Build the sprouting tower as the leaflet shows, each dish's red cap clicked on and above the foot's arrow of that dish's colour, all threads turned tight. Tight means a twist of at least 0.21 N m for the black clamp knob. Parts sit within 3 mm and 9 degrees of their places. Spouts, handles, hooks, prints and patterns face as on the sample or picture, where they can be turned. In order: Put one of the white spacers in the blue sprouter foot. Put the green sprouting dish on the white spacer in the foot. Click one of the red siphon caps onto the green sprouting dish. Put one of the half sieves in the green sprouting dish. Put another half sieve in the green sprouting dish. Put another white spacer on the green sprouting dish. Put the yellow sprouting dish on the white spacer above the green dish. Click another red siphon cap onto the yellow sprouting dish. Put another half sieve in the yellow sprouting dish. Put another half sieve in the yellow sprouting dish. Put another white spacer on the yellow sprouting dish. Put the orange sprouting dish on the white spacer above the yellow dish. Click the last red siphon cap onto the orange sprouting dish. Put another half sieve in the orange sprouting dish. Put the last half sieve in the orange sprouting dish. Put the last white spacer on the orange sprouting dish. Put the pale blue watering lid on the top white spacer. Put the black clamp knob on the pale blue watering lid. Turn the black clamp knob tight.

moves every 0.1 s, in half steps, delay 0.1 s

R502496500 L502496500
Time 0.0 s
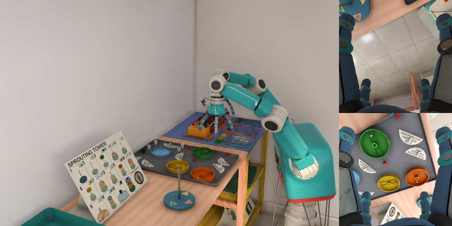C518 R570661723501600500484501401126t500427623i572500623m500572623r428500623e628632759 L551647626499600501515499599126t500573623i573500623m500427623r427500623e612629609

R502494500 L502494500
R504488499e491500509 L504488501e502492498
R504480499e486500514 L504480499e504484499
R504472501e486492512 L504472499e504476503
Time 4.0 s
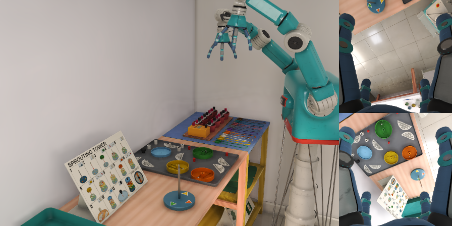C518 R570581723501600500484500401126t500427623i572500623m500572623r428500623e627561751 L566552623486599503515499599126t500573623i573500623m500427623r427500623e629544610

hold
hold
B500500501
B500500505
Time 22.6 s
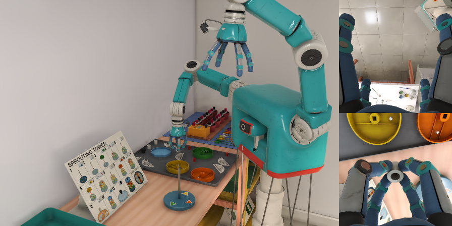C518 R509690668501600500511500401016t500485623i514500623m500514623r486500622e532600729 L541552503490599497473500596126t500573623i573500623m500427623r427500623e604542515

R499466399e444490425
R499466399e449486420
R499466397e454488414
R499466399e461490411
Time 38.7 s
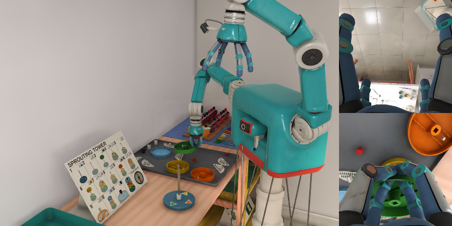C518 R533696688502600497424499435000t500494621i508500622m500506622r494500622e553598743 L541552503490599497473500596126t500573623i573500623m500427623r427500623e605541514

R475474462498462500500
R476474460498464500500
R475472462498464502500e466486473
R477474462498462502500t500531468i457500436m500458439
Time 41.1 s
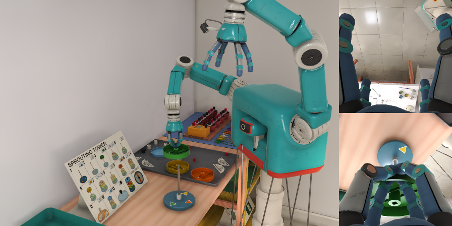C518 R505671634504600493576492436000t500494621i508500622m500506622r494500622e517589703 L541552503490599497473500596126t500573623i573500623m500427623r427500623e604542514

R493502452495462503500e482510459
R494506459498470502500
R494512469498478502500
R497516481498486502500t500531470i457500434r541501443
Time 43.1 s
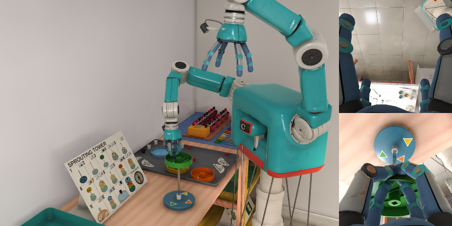C518 R502677621504600492593493464000t500494621i508500622m500506622r494500622e512594692 L541552503490599497473500596126t500573623i573500623m500427623r427500623e604541514

R500514498
R502518500
R502518500
R502516500
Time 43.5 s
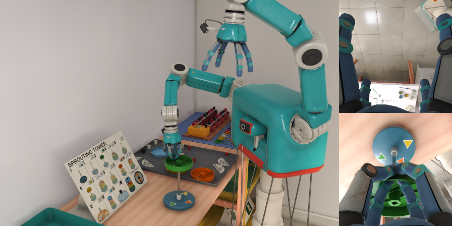C518 R502681621505600493594492466000t500494621i508500622m500506622r494500622e511596690 L541552503490599497473500596126t500573623i573500623m500427623r427500623e604541514

R502516500
R500518502
R500516502t500530472i458500432r541501443
R502510500
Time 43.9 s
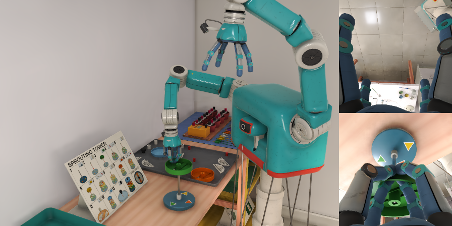C518 R502685621505600493594492466000t500494621i508500622m500506622r494500622e510599689 L541552503490599497473500596126t500573623i573500623m500427623r427500623e604541514

R502504500
hold
hold
R502510500e499502494
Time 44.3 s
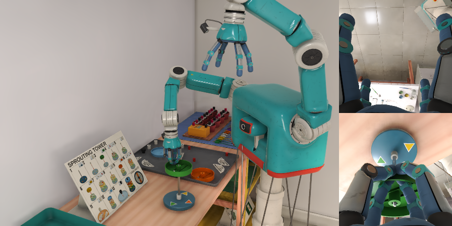C518 R502686621505600493594492466000t500494621i508500622m500506622r494500622e510600689 L541552503490599497473500596126t500573623i573500623m500427623r427500623e604541514

R502528500500498500500e496514489
R502550500e492530485
R500568502e490542482
R500576500
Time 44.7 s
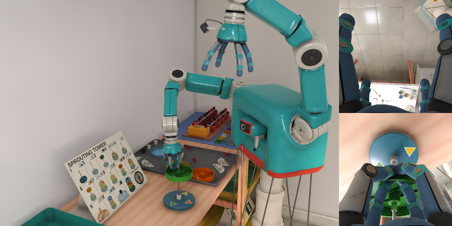C518 R502695621506600493594492466000t500494621i508500622m500506622r494500622e509603687 L541552503490599497473500596126t500573623i573500623m500427623r427500623e604542514

R500578500
R502570500
R502560500500498502500t500530473i458500431r541501444
R500544502r541501443
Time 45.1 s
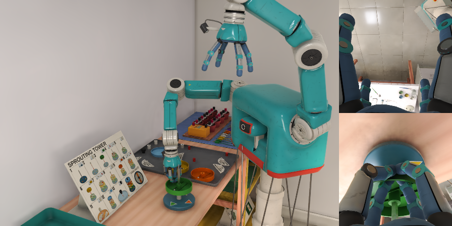C518 R502712621506600493594492467000t500494621i508500622m500506622r494500622e507614683 L541552503490599497473500596126t500573623i573500623m500427623r427500623e604542514

R500526502t500524481i459501451m500462456r537501460
R502510500t500509495i481501488m500483489r516501490
Rt500499500i501500500m500501500r499500500
Rt500498500i502500500m500502500r498500500
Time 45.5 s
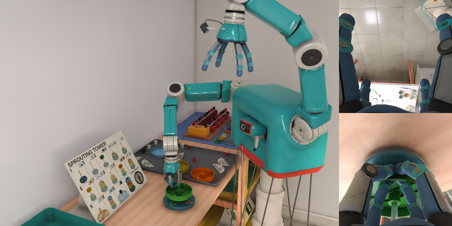C518 R502717621505600493594493467000t500493622i508500623m500506622r493500622e507619682 L541552503490599497473500596126t500573623i573500623m500427623r427500623e604542514

Rt500497499i503500499m500503499r497500499
Rt500497499i503500499m500503499r497500499
Rt500493500i506500500m500508500r493500500
Rt500492502i506500501m500509501r492500501
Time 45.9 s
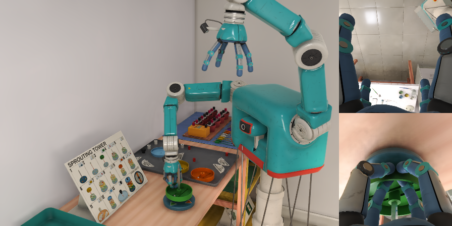C518 R502717621505600493594493467008t500489621i512500622m500510622r489500622e507619682 L541552503490599497473500596126t500573623i573500623m500427623r427500623e604542514

Rt500495502m500508501r495500501
Rt500499501i502500501m500503501
hold
Rm500499500
Rm500499500
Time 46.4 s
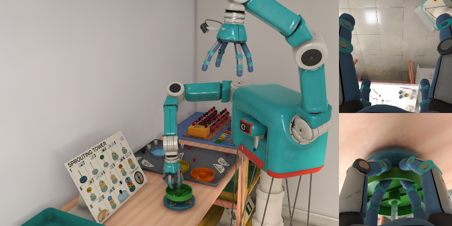C518 R502717621505600493594493467021t500483623i517500623m500517623r483500623e507619682 L541552503490599497473500596126t500573623i573500623m500427623r427500623e604542514

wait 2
R500484500
R502468502e500474502
R501448504500502500500
R504438513500504498500t500496500i504500499m500504500r496500500
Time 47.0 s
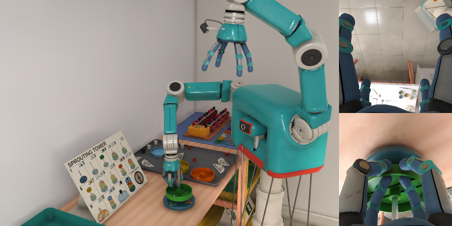C518 R502714621505600493594493467020t500483623i517500623m500517623r483500623e507616682 L541552503490599497473500596126t500573623i573500623m500427623r427500623e604542514

R509452536502508498500
R512472558502512500500i503500500
R516492583502516500500
R520502598502520500500
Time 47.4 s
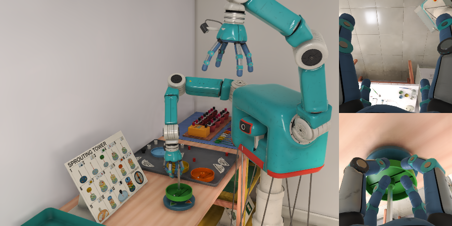C518 R503705628505600493592493462027t500480623i520500623m500520623r480500623e509609691 L541552503490599497473500596126t500573623i573500623m500427623r427500623e604541514

R523508604502522498500e530488581
R521508604502520498500e535488578
R521508602502520500500e541490579
R521508604502520500500
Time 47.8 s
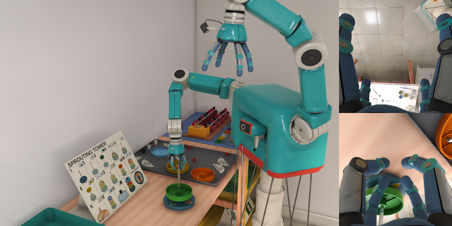C518 R507706650504600494585493448028t500480623i520500623m500521623r480500623e515606708 L541552503490599497473500596126t500573623i573500623m500427623r427500623e604542514

R521508604504520499500
R521508604504520499500
R521506602502520500500
R521506602502520500500
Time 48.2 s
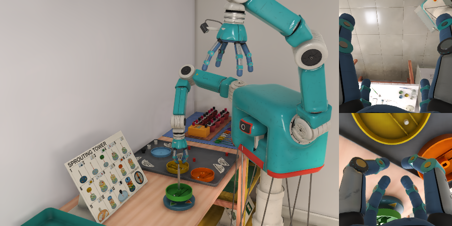C518 R512708672504600495576494436028t500480623i520500623m500521623r480500623e527604725 L541552503490599497473500596126t500573623i573500623m500427623r427500623e604542514

R519506602502520500500
R521508604502522500500
R521508602502520500500
R521508604504520501500
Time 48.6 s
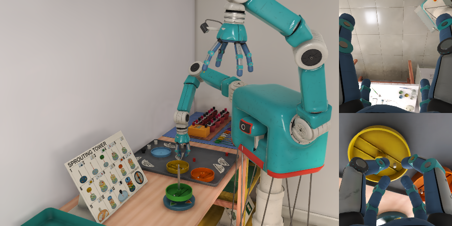C518 R516710695503600496565495424028t500480623i520500623m500521623r480500623e542603738 L541552503490599497473500596126t500573623i573500623m500427623r427500623e604542514

R519506602504520501500
R519506604502520500500
R519506604502520502500
R521508604502522502500
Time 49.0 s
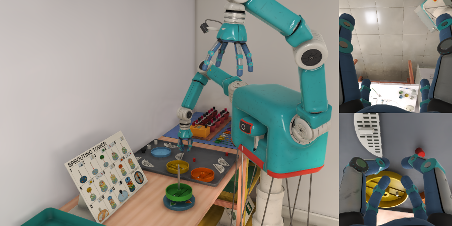C518 R520712718502600498553497415028t500480623i520500623m500521623r480500623e556601744 L541552503490599497473500596126t500573623i573500623m500427623r427500623e604542514

R521508602502520500500
R519506602502520500500
R516504595502520502500
R516504585502516502500
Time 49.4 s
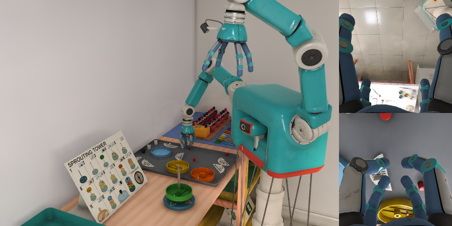C518 R525714740501600499539498408028t500480623i520500623m500521623r480500623e563599747 L541552503490599497473500596126t500573623i573500623m500427623r427500623e604542514

R511504560502512500500
R507502537502508500500
R504500517
hold
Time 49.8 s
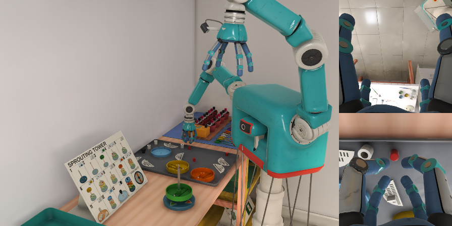C518 R528715754500600500530500404028t500480623i520500623m500521623r480500623e564600747 L541552503490599497473500596126t500573623i573500623m500427623r427500623e604542514

hold
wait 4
R500498498
hold
hold
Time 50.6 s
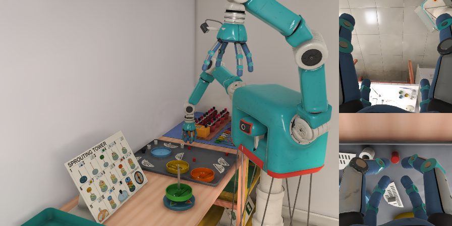C518 R528716755500600500529500404028t500480623i520500623m500521623r480500623e564600747 L541552503490599497473500596126t500573623i573500623m500427623r427500623e604542514

hold
R500512500
R500526502
R500534502
R500536502
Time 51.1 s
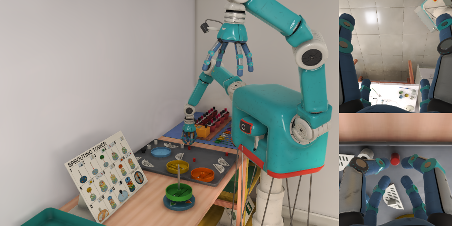C518 R528719754500600500529500404028t500480623i520500623m500521623r480500623e562601747 L541552503490599497473500596126t500573623i573500623m500427623r427500623e604542514

R500532500
R500524500e488522500
R500512500
hold
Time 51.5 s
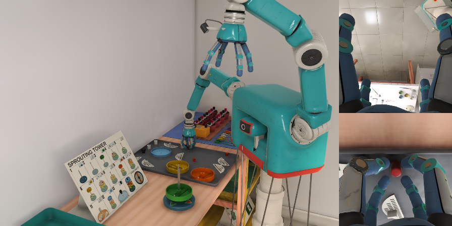C518 R527726754500600500529500404028t500480623i520500623m500521623r480500623e557606746 L541552503490599497473500596126t500573623i573500623m500427623r427500623e604541514

hold
Rt500503500i496500500m500496500r503500500
Rt500504500i495500500m500495500r504500500
Rt500504500i495500500
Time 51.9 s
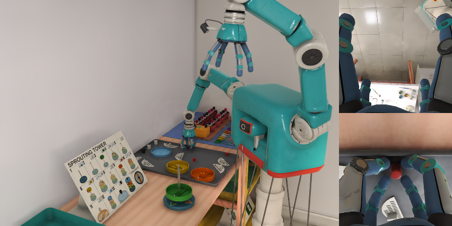C518 R527727754500600500529500404025t500481623i519500623m500519623r481500623e557607746 L541552503490599497473500596126t500573623i573500623m500427623r427500623e604541514

Rt500504500i495500500m500495500r504500500
Rt500504500i495500500m500495500r504500500
Rt500504501i495500500m500495500r504500501
Rt500504501i494500500m500495500r504500501
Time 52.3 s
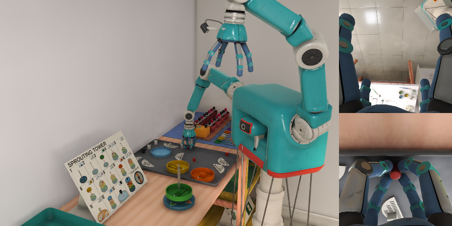C518 R528727754500600500529500404015t500486623i513500624m500514623r485500623e557607746 L541552503490599497473500596126t500573623i573500623m500427623r427500623e604541514

Rt500503500i496500500m500499500r505500500
Rt500503498i496500498m500496498r504500498
Rt500507496i489500494m500489494r510500494
Rt500511493i483500489m500483490r516500490
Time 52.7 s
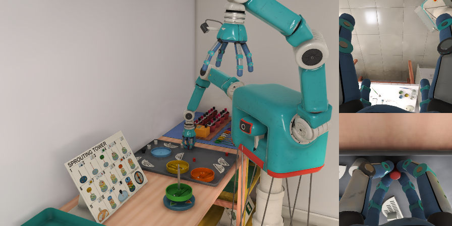C518 R528726754500600500529500404012t500488624i512500624m500513624r487500624e557607746 L541552503490599497473500596126t500573623i573500623m500427623r427500623e604541514

Rt500512494i482500489m500482490r517500490
Rt500511494i483500490r516500491
Rm500484491
hold
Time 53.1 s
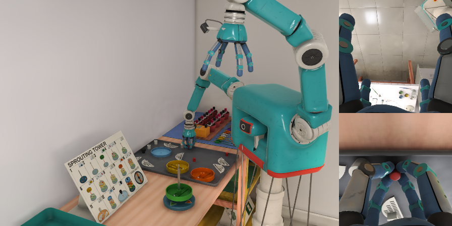C518 R528727754500600500529500404010t500489623i511500623m500511623r488500623e557607746 L541552503490599497473500596126t500573623i573500623m500427623r427500623e604541514

hold
R500484500
R500466498
R499450492500502500500
R495442481500506500500
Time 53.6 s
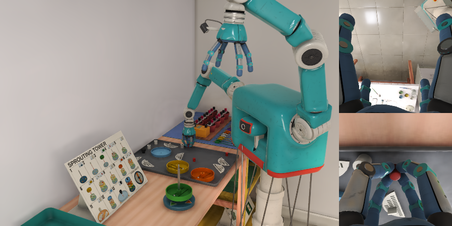C518 R527722754500600500529500404010t500489623i511500623m500511623r488500623e559604747 L541552503490599497473500596126t500573623i573500623m500427623r427500623e604541514

R486452456500512500500
R478470430500520498500
R471480411502526498500
R468482402502528498500
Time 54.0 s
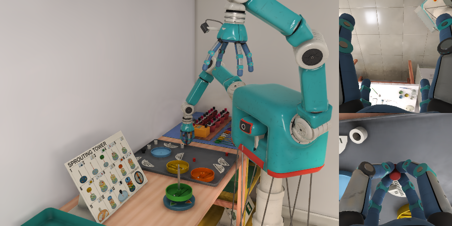C518 R524713743501600500518500402010t500489623i511500623m500511623r488500623e564599747 L541552503490599497473500596126t500573623i573500623m500427623r427500623e604541514

R468482400502528498500
R466482400502528500500
R466482400502530500500
R468482400502530498500
